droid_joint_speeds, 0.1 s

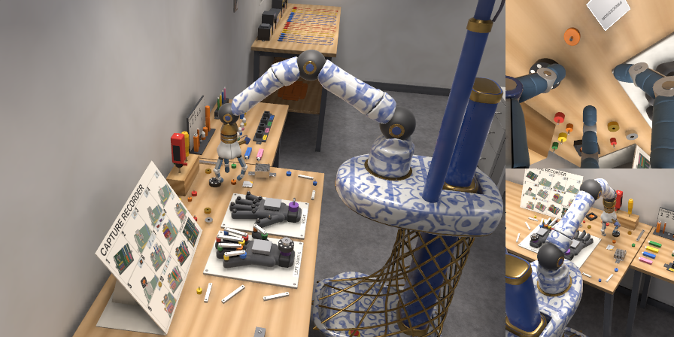R joints 7 56 11 77 -12 48 -107, 620 -3 69, 0 1 -100, -41 91 1, 60, tips 0 -38 146, 33 19 147, -33 19 147. Torso joints 590. Base. Camera 295 1400 1013, 14 -83 -54, -98 -18 3

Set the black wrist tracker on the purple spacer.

[0.08, 0.58, 0.05, -1.10, 0.00, 0.52, -0.27, 0.58, 0.000, 0.000, 0.000, 0.000, 0.000, 0.000, 0.000, 0.000, 0.000, 0.001, 0.000, 0.000, 0.00]
